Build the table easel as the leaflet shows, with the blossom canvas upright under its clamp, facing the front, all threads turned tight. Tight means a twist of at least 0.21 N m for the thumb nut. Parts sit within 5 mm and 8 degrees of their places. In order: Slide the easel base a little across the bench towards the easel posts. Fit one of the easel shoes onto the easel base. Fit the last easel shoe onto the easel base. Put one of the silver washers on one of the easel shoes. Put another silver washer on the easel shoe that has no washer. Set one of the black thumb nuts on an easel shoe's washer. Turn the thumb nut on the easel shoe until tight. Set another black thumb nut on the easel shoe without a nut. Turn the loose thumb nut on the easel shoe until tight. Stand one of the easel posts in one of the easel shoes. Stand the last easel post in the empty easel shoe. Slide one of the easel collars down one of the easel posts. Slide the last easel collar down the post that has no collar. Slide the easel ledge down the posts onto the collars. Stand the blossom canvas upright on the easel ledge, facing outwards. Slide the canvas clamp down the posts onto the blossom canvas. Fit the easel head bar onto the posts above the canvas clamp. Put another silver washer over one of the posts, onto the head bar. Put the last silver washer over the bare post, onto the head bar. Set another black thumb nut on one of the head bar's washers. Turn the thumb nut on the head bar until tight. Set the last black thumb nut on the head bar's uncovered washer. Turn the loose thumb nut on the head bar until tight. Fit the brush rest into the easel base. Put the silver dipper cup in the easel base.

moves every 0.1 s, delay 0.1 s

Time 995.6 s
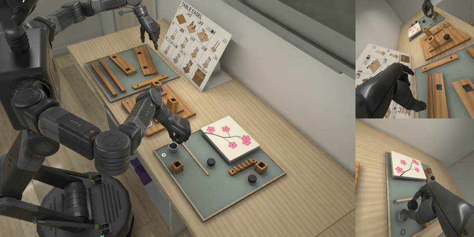C544 R494734464500600499600500492016t515526624i516567625m506545563r490542556l478541551e449669392 L459719607500600500428500569056t515502624i515405625m506456574r490460566l478461560e369684623

R484496526500472501500e501494502
R485497525500472501500
R485496526500472500500
R484497526501472500500
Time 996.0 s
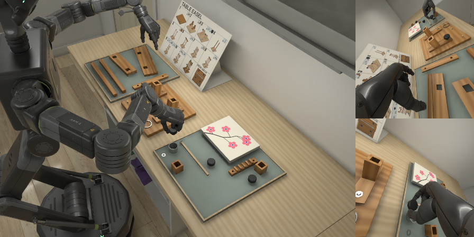C544 R489733475500600498596501529016t515526624i516567625m506545563r490542556l478541551e450667392 L459719607500600500428500569056t515502624i515405625m506456574r490460566l478461560e369684623

R483497527501472500500
R483498528500472500500
R481499532500473500500e509495516
R479499536500472500500e511494521
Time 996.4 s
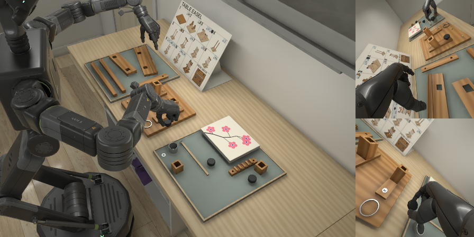C544 R483733486501600498579501561016t515526624i516567625m506545563r490542556l478541551e451667395 L459719607500600500428500569056t515502624i515405625m506456574r490460566l478461560e369684623

R478501539500475501500e513497525
R478504537500478501500e513500528
R482508530500484500500e511503525
R488508519500489500500e507502516
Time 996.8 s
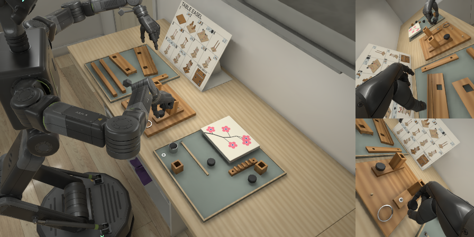C544 R475733500501600497554502584016t515526624i516567625m506545563r490542556l478541551e456666404 L459719607500600500428500569056t515502624i515405625m506456574r490460566l478461560e369684623

R494507509
R497503502501498500500
hold
hold
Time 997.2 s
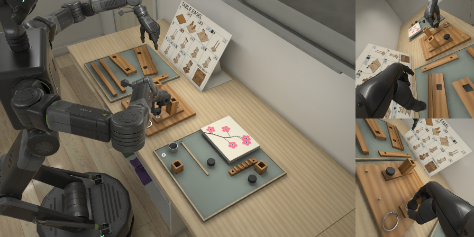C544 R472736506501600497546502589016t515526624i516567625m506545563r490542556l478541551e458667409 L459719607500600500428500569056t515502624i515405625m506456574r490460566l478461560e369684623

hold
R500499499
R501501498
R501504497
R501505496
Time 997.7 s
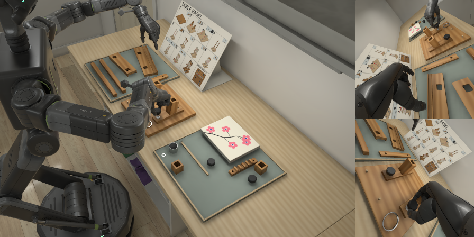C544 R472737506501600498546501589016t515526624i516567625m506545563r490542556l478541551e458667408 L459719607500600500428500569056t515502624i515405625m506456574r490460566l478461560e369684623

R500504496
R500503497
R499504498
R499504499
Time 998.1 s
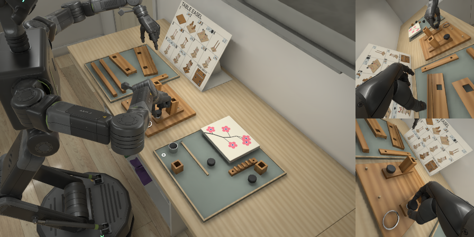C544 R473738505501600498546501589016t515526624i516567625m506545563r490542556l478541551e458668408 L459719607500600500428500569056t515502624i515405625m506456574r490460566l478461560e369684623

R499504499
hold
R500499499
hold
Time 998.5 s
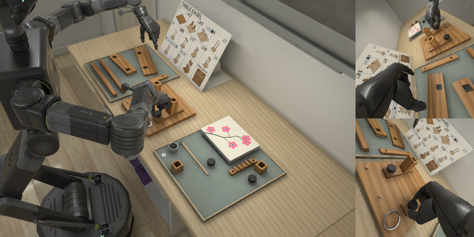C544 R473739505501600498546501589016t516526624i516567625m506545563r490542556l478541551e458669408 L459719607500600500428500569056t515502624i515405625m506456574r490460566l478461560e369684623

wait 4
Rt501508498i501492498m500500501r500500501
Rt500499500i500501500m500500502l500500501
Rt499495500i500505500m500500502r500499502l500499502
Rt495497500i504504500m500500502r500499502
Rt489500500i511500500m500500502r500499502l501499502
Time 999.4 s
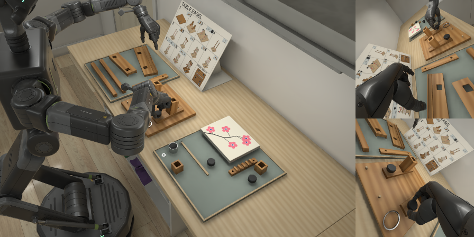C544 R473739505501600498546501589019t516523624i516569625m506545565r490542557l478541552e458669408 L459719607500600500428500569056t515502624i515405625m506456574r490460566l478461560e369684623

Rt484506500i515495500m500500502r500500502l501500502
Rt485508500i513492500m500500502r500500502
Rt493509500i506492500
Rt502510500i499491499m500500502r500500501l500500501
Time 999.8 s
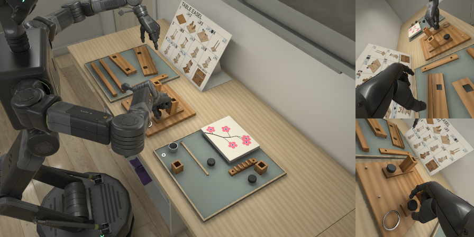C544 R473739505501600498546501589015t499526624i532566625m506545567r490541560l479540554e458669408 L459719607500600500428500569056t515502624i515405625m506456574r490460566l478461560e369684623

Rt508511499i494490498
Rt510507500r500500501
Ri495493498
Rt509505500i494494498
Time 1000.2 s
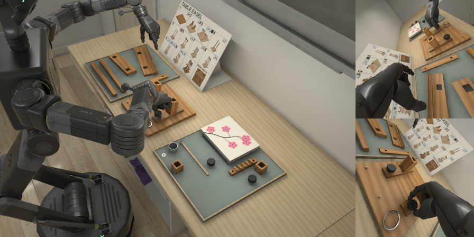C544 R473739505501600498546501589005t500533624i531560625m506545569r490541561l478540555e458669408 L459719607500600500428500569056t515502624i515405625m506456574r490460566l478461560e369684623

Rt510505499i493494497l501500501
Rt512505498i492494497
Rt513506498i492494497
Rt513507498i492493497m500500501
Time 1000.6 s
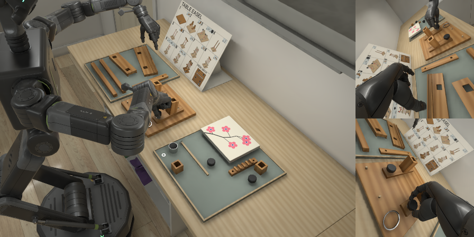C544 R473739505501600498546501589011t503529624i527563625m506545569r490541562l479540556e458669408 L459719607500600500428500569056t515502624i515405625m506456574r490460566l478461560e369684623

Rt513509497i493492497
Rt511510497i495491497
Rt506500500i496500500
Rt503498500i498502500
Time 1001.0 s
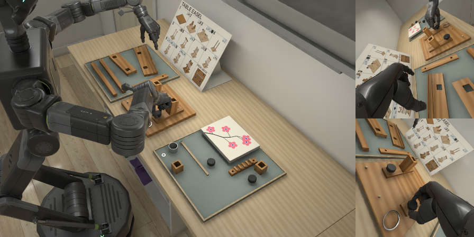C544 R473740505501600498546501589016t513525624i517567625m506545570r490541562l479540556e458669408 L459719607500600500428500569056t515502624i515405625m506456574r490460566l478461560e369684623

Rt502496500i499504500
Rt499497500i502503500
Rt492499500i509501500
Rt484504500i515497500
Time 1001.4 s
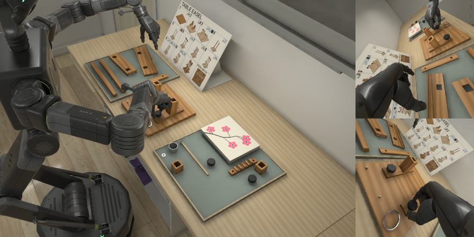C544 R473739505501600498546501589021t517522624i515571625m506545570r490541562l479540556e458669408 L459719607500600500428500569056t515502624i515405625m506456574r490460566l478461560e369684623

Rt482508500i516492500
Rt489509500i510492500
Rt498510499i502491499
Rt506511499i496490498
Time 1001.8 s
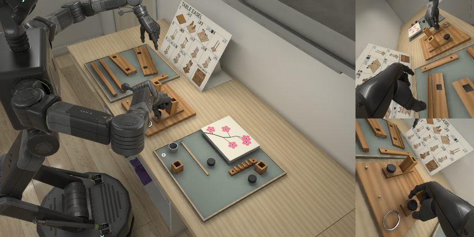C544 R473739505501600498546501589012t498528625i533564625m506545570r490541562l479540556e458669408 L459719607500600500428500569056t515502624i515405625m506456574r490460566l478461560e369684623

Rt508510499i493490497r500500501
Rt509506500i495493498
Rt509505500i494494498
Rt510505499i494494497
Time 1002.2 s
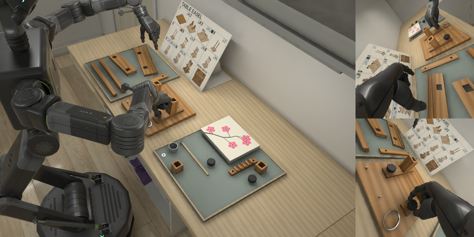C544 R473739505501600498546501589005t500532624i531560625m506545570r490541562l479540556e458669408 L459719607500600500428500569056t515502624i515405625m506456574r490460566l478461560e369684623

Rt512505498i493495497
Rt513506498i492494497
Rt513507498i491494497
Rt513508498i492492498
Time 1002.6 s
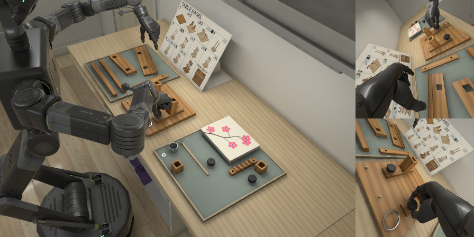C544 R473740505501600498546501589013t506527624i524565625m506545570r490541563l479540556e458669408 L459719607500600500428500569056t515502624i515405625m506456574r490460566l478461560e369684623

Rt511510498i494491498
hold
Rt504499500i497501500
Rt502496499i498504499
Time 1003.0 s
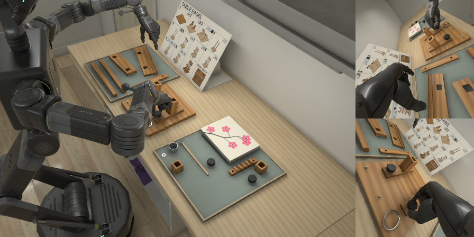C544 R473739505501600498546501589016t515525625i516567625m506545570r490541563l479540556e458669408 L459719607500600500428500569056t515502624i515405625m506456574r490460566l478461560e369684623

Rt501496499i499504499
Rt495498500i506503500
Rt487502500i513499500
Rt482507500i517494500
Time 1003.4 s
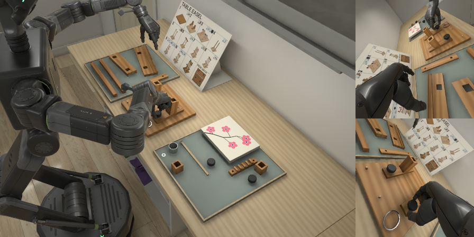C544 R473739505501600498546501589022t513521624i518571625m506545570r490541563l479540556e458669408 L459719607500600500428500569056t515502624i515405625m506456574r490460566l478461560e369684623

Rt485509500i513492500
Rt494509500i505491500
Rt504510500i498490499
Rt509511499i494489498
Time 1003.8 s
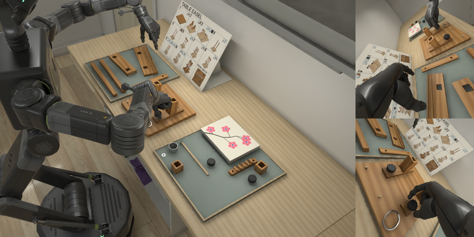C544 R473739505501600498546501589008t497531624i533562625m506545570r490541563l479540556e458669408 L459719607500600500428500569056t515502624i515405625m506456574r490460566l478461560e369684623

Rt509507500
Rt509505500i495494498
Rt510505499i494494497
Rt511505499i493495497
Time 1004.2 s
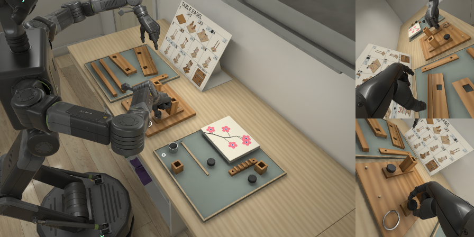C544 R473739505501600498546501589005t501532625i531560625m506545570r490541563l479540556e458669408 L459719607500600500428500569056t515502624i515405625m506456574r490460566l478461560e369684623

Rt511505498i492495497
Rt512506498i491494497
Rt513507497i492493497
Rt512509497i493492497
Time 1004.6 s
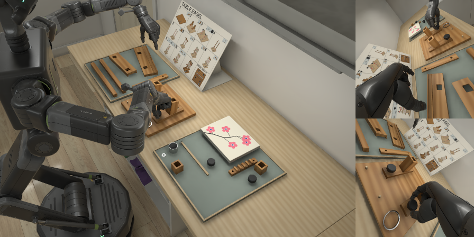C544 R473740505501600498546501589014t508527624i523566625m506545570r490541563l479540556e458669408 L459719607500600500428500569056t515502624i515405625m506456574r490460566l478461560e369684623

Rt510510497i495491497
Rt505500500i496500500
Rt503498500i498503500
Rt501496500i499504500
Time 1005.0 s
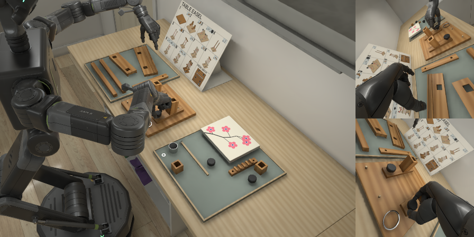C544 R473740505501600498546501589017t516524624i515568625m506545570r490541563l479540556e458669408 L459719607500600500428500569056t515502624i515405625m506456574r490460566l478461560e369684623

R499499499t498497500i503503500
Rt490500500i510501500
Rt483505500i516496500
Rt482509500i515492500
